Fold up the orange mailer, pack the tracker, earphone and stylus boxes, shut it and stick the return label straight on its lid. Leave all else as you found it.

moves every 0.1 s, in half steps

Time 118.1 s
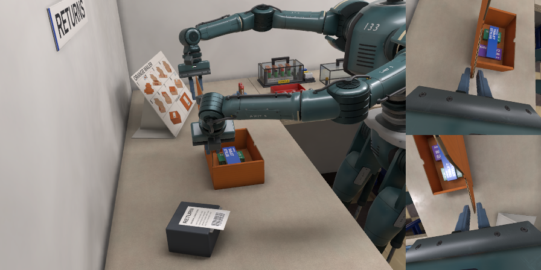C525 R489621582506598480401503488012e553561626 L499629497497582557600499506011e574580449

hold
hold
hold
hold
hold
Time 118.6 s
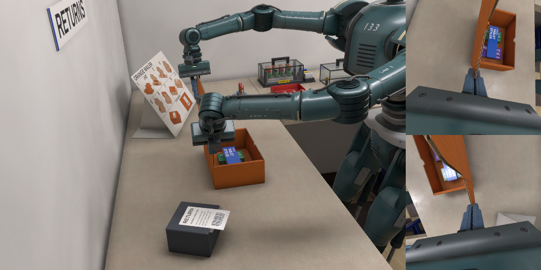C525 R489621582506598480401503488002e553561626 L499629497497582557600499507002e574580449

R508500499500516502500 L508500503500486500500
R516500498498530502500 L515500507500470502500
R522502496498536502500e516480537 L519500508500464502500
R521502494498536502500 L519500510502464502500
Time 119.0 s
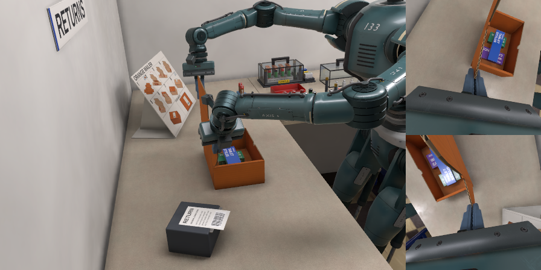C525 R492621582499598480400501509002e556558632 L502629497484582555596500528002e580580441

R519502494498536502500 L517500510502464502500
R519502494498536502500 L517500510502464502500
R519502494498538502500 L517500510502464502500
R519500494498536502500 L517498510502464502500
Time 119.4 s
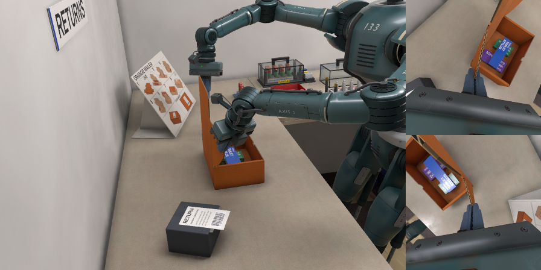C525 R496621581491598481406498535002e559555638 L506629499468582548585502553002e587578433

R517500492498536502500 L515498512502464502500
R515500490498536500500 L514498515502464500500e511482489
R513500491498536500500 L512500517504466500500e504484496
R513502489498536500500 L512500517504466500500e502490498
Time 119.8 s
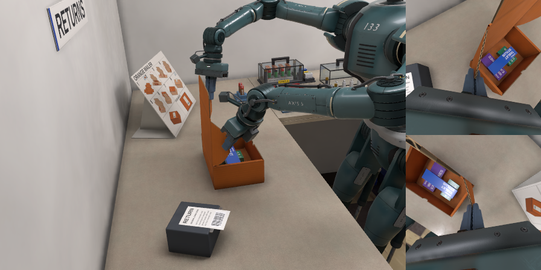C525 R499622580485597483419498558002e561553640 L509629501456581538568502573002e589575431

R515502488498536500500 L512500517502466500500e496492502
R515500488498534500500e504482498 L512500515502466500500
R515500488498534500500e504482496 L512500515502466500500
R513500489498534502500e501484494 L512500515504466500500
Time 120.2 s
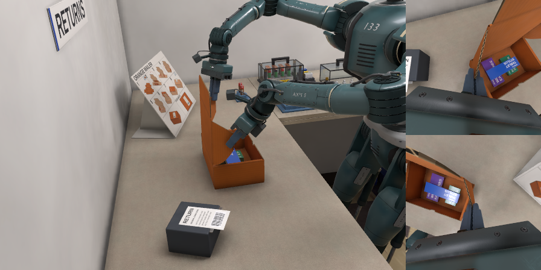C525 R503622577481597487437498577002e561549639 L511629504446580526547503588002e588574431

R513502487496536502500e501486494 L510502517504464502500
R510502485496538504500 L508502517504462502500
R510504485496540504500 L506504519504462504500
R510504485494540505500 L506504519504462504500
